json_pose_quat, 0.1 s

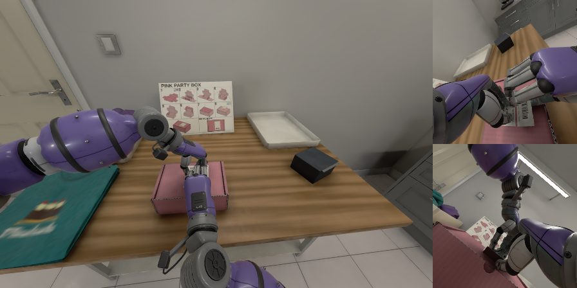R 487 11 112, 83 -5 -56, 56 7 82, 25, tips 16 25 124, 21 65 126, 4 64 125, -12 64 121. L 532 18 100, -3 8 -100, -36 93 9, 15, tips 15 -31 124, 21 -61 125, 4 -61 125, -13 -63 121. Base. Camera 191 -11 463, 80 -11 -59, -13 -99 0
{"right": {"position": [0.487, 0.011, 0.112], "rotation": [0.357, 0.611, 0.638, 0.304], "gripper": 0.025, "thumb": [0.016, 0.025, 0.124], "index": [0.021, 0.065, 0.126], "middle": [0.004, 0.064, 0.125], "ring": [-0.012, 0.064, 0.121]}, "left": {"position": [0.532, 0.018, 0.100], "rotation": [0.006, 0.183, -0.982, -0.044], "gripper": 0.015, "thumb": [0.015, -0.031, 0.124], "index": [0.021, -0.061, 0.125], "middle": [0.004, -0.061, 0.125], "ring": [-0.013, -0.063, 0.121]}, "base": [0.000, 0.000, 0.000]}

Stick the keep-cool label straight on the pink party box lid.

{"right": {"position": [0.486, 0.011, 0.114], "rotation": [0.356, 0.611, 0.639, 0.304], "gripper": 0.023, "thumb": [0.013, 0.027, 0.124], "index": [0.021, 0.064, 0.126], "middle": [0.004, 0.065, 0.125], "ring": [-0.012, 0.064, 0.122]}, "left": {"position": [0.531, 0.019, 0.091], "rotation": [0.009, 0.183, -0.982, -0.052], "gripper": 0.021, "index": [0.022, -0.072, 0.127], "middle": [0.004, -0.063, 0.126]}}
